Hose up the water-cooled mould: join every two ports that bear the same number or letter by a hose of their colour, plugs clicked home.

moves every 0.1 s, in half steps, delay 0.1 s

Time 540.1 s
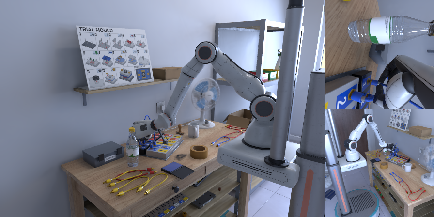C515 R461643602482564575403500477000t525555653i526577656m509562596r486558585l470557577e552508544

Ri506472481m500500496r499501496l500501497
hold
Rm500501497r500502498l500501498
hold
Rm500502498r500502498l500501498
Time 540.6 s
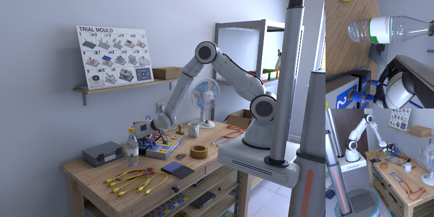C515 R462643602482564575403500477000t525555653i526577656m509562590r486559581l469559573e552508544

hold
Rt504526485i506474482m500501501r499501500l501500500
R504500498t502513493i503487491m500499506r500498505l501498505
R504498498t500497500i500504499m500496509r500498506l502497510
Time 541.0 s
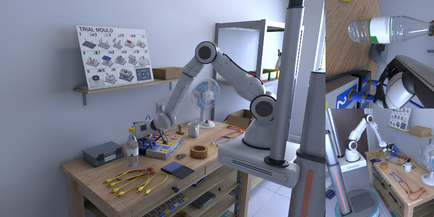C515 R462643602482564575403500477000t525555653i526577656m509564590r486561580l469559573e552508544

Rt499490502i498511501m500499513r500498507l501498506
Rt499488502i497512501m500499510r500499506l500499503
Ri498509501m499502505r500499505l500500502
R504498498t500497500i499502500m499501503r500499506
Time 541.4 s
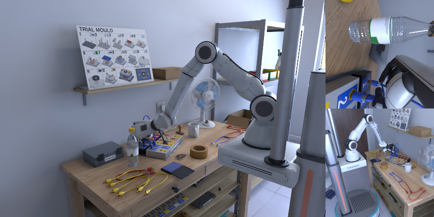C515 R462643602482564575403500477008t524545655i525589656m509561604r486558589l469556580e552508544

R508498493i500499500r499500507l500500502
R509496491t500501500m500500501r499500508l500500502
hold
Rr500500503l501499502
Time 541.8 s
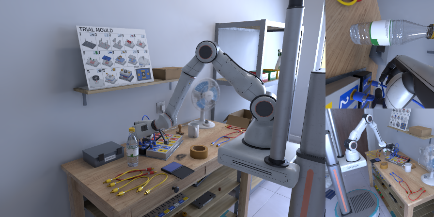C515 R463642600482564575403500477010t524544655i525590657m509562605r485557597l469556583e553508543

hold
hold
hold
R500498504t500502500i500497500r500500497
R498500508t500504500i500495500r500500496
